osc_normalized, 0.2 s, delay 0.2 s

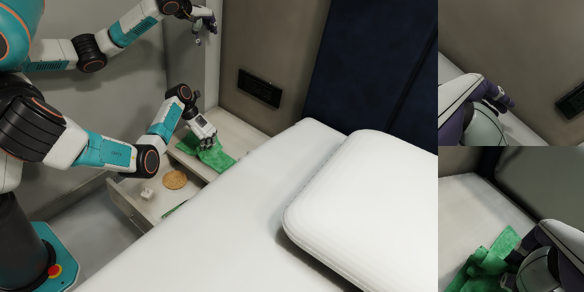R 701 -133 169, 11 0 -99, 12 -99 1, 3, tips 15 38 123, 21 56 121, 4 56 123, -12 50 120, -28 52 107. L 819 1 513, 26 0 -97, -97 0 -26, 59, tips 15 -10 122, 21 -85 123, 4 -85 123, -13 -86 120, -27 -87 105. Camera 28 -778 1035, 55 48 -69, 69 -73 4

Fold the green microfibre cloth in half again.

[0.049, 0.003, 0.163, -0.004, 0.016, 0.044, 1.00, 0.000, 0.000, 0.000, 0.000, 0.000, 0.000, 0.000, 0.000, 0.000, 0.000, 0.000, 0.000, 0.000, 0.000, 0.000, 0.000, 0.000, 0.000, 0.000, 0.000, 0.000, -0.28, 0.000, 0.000, 0.000, 0.000, 0.000, 0.000, 0.000, 0.000, 0.000, 0.000, 0.000, 0.000, 0.000, 0.000, 0.000]
